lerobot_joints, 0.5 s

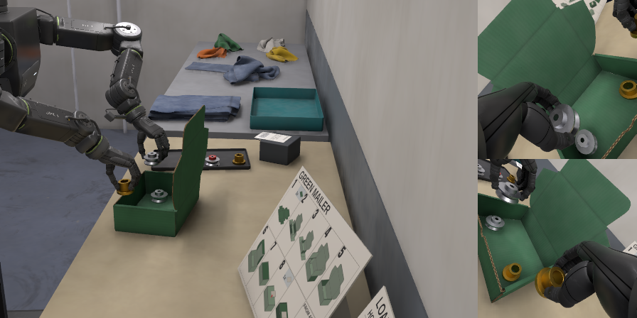R joints 84 82 -120 133 18 -40 71, 405 -268 152, 9 3 -100, 96 26 9, 23, tips 12 21 104, 17 59 105, 3 56 106, -11 51 103, -23 52 92. L joints 83 16 -111 107 34 -60 86, 464 -63 152, 3 -2 -100, -89 46 -4, 41, tips 13 -13 105, 19 -68 106, 3 -67 106, -11 -60 102, -23 -62 92. Torso joints 818. Base. Camera 584 -1754 787, 7 93 -36, 100 -7 2
{"right_j1.pos": 83.8, "right_j2.pos": 82.1, "right_j3.pos": -120.2, "right_j4.pos": 132.7, "right_j5.pos": 18.4, "right_j6.pos": -39.9, "right_j7.pos": 70.7, "right_grip.pos": 29, "right_thumb_x.pos": 11.7, "right_thumb_y.pos": 21.4, "right_thumb_z.pos": 104.1, "right_index_x.pos": 17.3, "right_index_y.pos": 58.6, "right_index_z.pos": 105.3, "right_middle_x.pos": 2.9, "right_middle_y.pos": 56.4, "right_middle_z.pos": 105.7, "right_ring_x.pos": -10.9, "right_ring_y.pos": 50.6, "right_ring_z.pos": 102.5, "right_little_x.pos": -22.9, "right_little_y.pos": 51.6, "right_little_z.pos": 91.9, "left_j1.pos": 83.1, "left_j2.pos": 16.3, "left_j3.pos": -111.3, "left_j4.pos": 107.1, "left_j5.pos": 33.8, "left_j6.pos": -60.4, "left_j7.pos": 85.9, "left_grip.pos": 51, "left_thumb_x.pos": 13.4, "left_thumb_y.pos": -13.1, "left_thumb_z.pos": 104.6, "left_index_x.pos": 18.7, "left_index_y.pos": -67.7, "left_index_z.pos": 105.7, "left_middle_x.pos": 2.7, "left_middle_y.pos": -66.6, "left_middle_z.pos": 105.8, "left_ring_x.pos": -10.5, "left_ring_y.pos": -60.1, "left_ring_z.pos": 102.0, "left_little_x.pos": -23.3, "left_little_y.pos": -62.1, "left_little_z.pos": 91.8, "t1.pos": 818.3, "forward.pos": 0.0, "left.pos": 0.0, "turn_left.pos": 0.0}

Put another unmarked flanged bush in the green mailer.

{"right_j1.pos": 83.9, "right_j2.pos": 82.1, "right_j3.pos": -120.1, "right_j4.pos": 132.8, "right_j5.pos": 18.7, "right_j6.pos": -40.1, "right_j7.pos": 70.6, "right_grip.pos": 10, "right_thumb_x.pos": 14.8, "right_thumb_y.pos": 48.7, "right_thumb_z.pos": 94.0, "right_index_x.pos": 17.3, "right_index_y.pos": 41.4, "right_index_z.pos": 100.3, "right_middle_x.pos": 3.8, "right_middle_y.pos": 45.4, "right_middle_z.pos": 101.6, "right_ring_x.pos": -10.9, "right_ring_y.pos": 51.3, "right_ring_z.pos": 102.5, "right_little_x.pos": -22.9, "right_little_y.pos": 51.6, "right_little_z.pos": 91.9, "left_j1.pos": 78.4, "left_j2.pos": 7.7, "left_j3.pos": -110.8, "left_j4.pos": 97.3, "left_j5.pos": 34.8, "left_j6.pos": -61.6, "left_j7.pos": 86.4, "left_grip.pos": 33, "left_thumb_x.pos": 16.0, "left_thumb_y.pos": -42.2, "left_thumb_z.pos": 96.5, "left_index_x.pos": 17.5, "left_index_y.pos": -47.8, "left_index_z.pos": 102.2, "left_middle_x.pos": 3.3, "left_middle_y.pos": -56.0, "left_middle_z.pos": 103.5, "left_ring_x.pos": -10.5, "left_ring_y.pos": -60.1, "left_ring_z.pos": 102.0, "left_little_x.pos": -23.2, "left_little_y.pos": -62.0, "left_little_z.pos": 91.8, "t1.pos": 818.7, "forward.pos": 0.1, "left.pos": 0.2, "turn_left.pos": 0.0}
